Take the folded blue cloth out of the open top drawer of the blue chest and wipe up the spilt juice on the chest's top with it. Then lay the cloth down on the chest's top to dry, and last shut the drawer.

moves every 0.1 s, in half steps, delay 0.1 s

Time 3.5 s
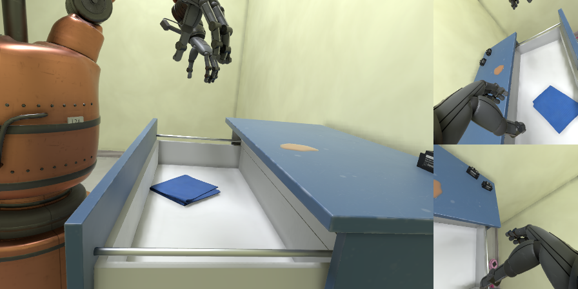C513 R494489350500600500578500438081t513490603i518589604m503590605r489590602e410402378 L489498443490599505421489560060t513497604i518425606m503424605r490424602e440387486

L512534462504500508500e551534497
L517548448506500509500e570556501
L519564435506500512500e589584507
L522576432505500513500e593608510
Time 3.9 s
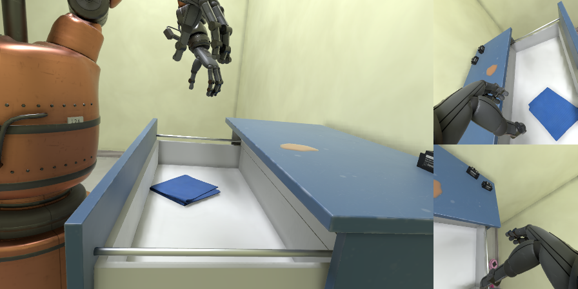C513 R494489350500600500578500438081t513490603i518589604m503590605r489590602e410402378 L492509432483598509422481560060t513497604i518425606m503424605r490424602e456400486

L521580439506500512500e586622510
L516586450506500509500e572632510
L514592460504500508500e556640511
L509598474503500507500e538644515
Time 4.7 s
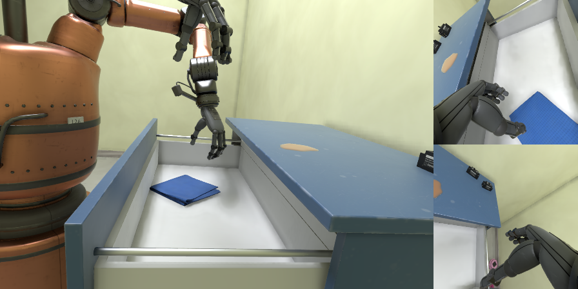C513 R494489350500600500578500438081t513490603i518589604m503590605r489590602e410402378 L496547419470594515426467558060t513497604i518425606m503424605r490424602e474452490

L500542500
L500518500500500500500
L500504500
hold
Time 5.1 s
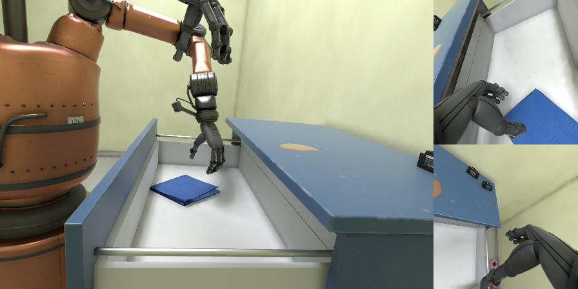C513 R494489350500600500578500438081t513490603i518589604m503590605r489590602e410402378 L496555419469594516426466558060t513497604i518425606m503424605r490424602e474462490

hold
hold
hold
hold
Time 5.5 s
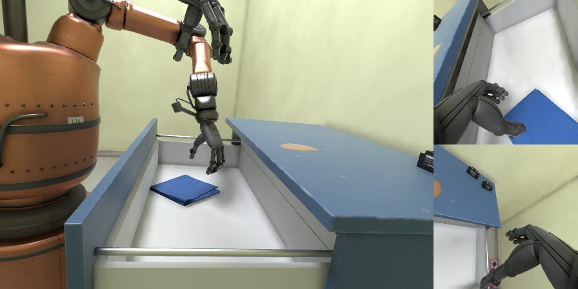C513 R494490350500600500578500438081t513490603i518589604m503590605r489590602e410402378 L496555419469594516426466558060t513497604i518425606m503424605r490424602e474462490

L500496500
hold
hold
L498502499
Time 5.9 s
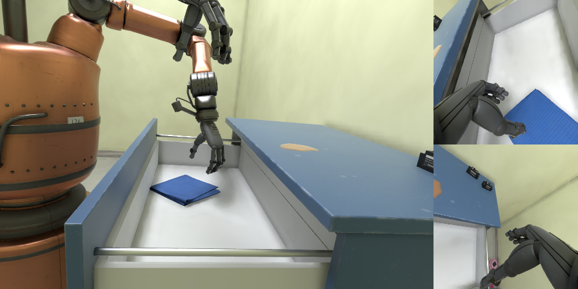C513 R494490350500600500578500438081t513490603i518589604m503590605r489590602e410402378 L496555419469594516426466558060t513497604i518425606m503424605r490424602e474462490

L500516500
L500530500
L500546500
L503556500
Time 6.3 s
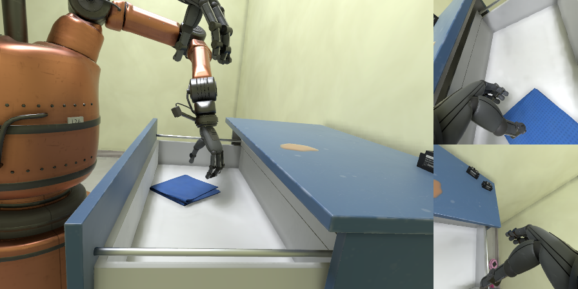C513 R494490350500600500578500438081t513490603i518589604m503590605r489590602e410402378 L496561419469594516426466558060t513497604i518425606m503424605r490424602e474466488

L501552498
L501544498
L500536500
L500530500e501510488
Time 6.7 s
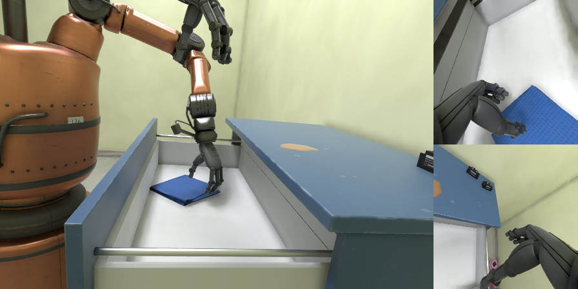C513 R494490350500600500578500438081t513490603i518589604m503590605r489590602e410402378 L496571418469594516426466558060t513497604i518425606m503424605r490424602e473474486

L500524500e505498486
L500516500e505498486
L500508500e503498492
hold
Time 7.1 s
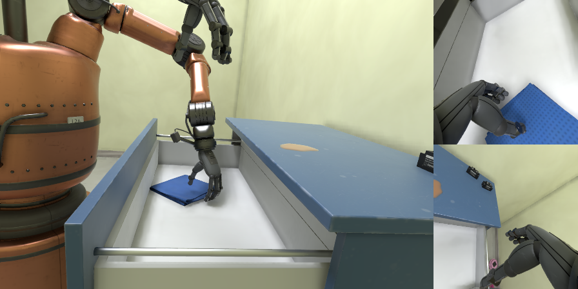C513 R494490350500600500578500438081t513490603i518589604m503590605r489590602e410402378 L497575418469594516426466558060t513497604i518425606m503424605r490424602e474474483

hold
hold
L496502502
L494506505
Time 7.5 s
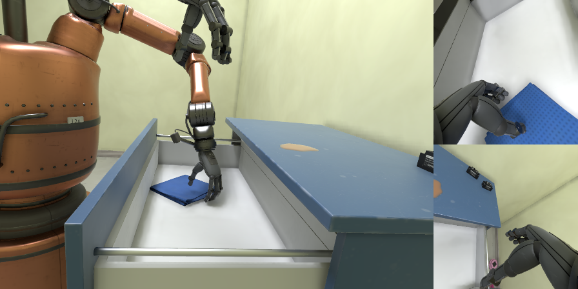C513 R494490350500600500578500438081t513490603i518589604m503590605r489590602e410402378 L496575419469594516426466558060t513497604i518425606m503424605r490424602e474474483

L491506509
L489502509
L487500508
L489498509
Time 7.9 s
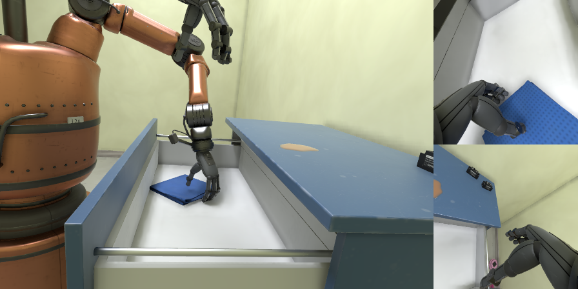C513 R494490350500600500578500438081t513490603i518589604m503590605r489590602e410402378 L494576420469594516426466558061t513497604i518424606m503424605r490424602e473475485

hold
L496500502
Li500502500m500502500
Lr500501500
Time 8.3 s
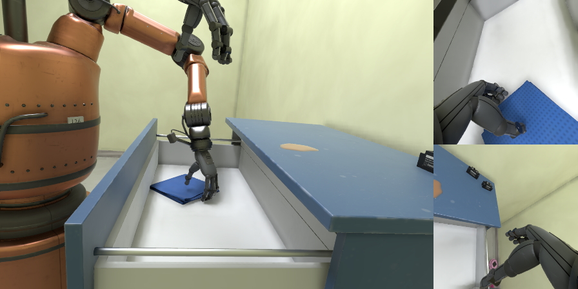C513 R494490350500600500578500438081t513490603i518589604m503590605r489590602e410402378 L494576421469594516426466558062t513497604i517423605m503423605r489423602e473474486

hold
L496492502m500503500
L496486502i500503500
L494480505500500503500r500502500
